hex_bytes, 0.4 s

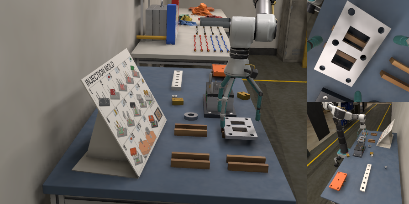R 272 465 1192, -1 100 0, -100 -1 9, 145, tips 0 -78 200, 69 40 200, -68 39 199. Base. Camera 532, 0 33 94, 100 -1 0

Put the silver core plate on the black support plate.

8047F18E082880C81C2C6800800800800800800800800800800800800
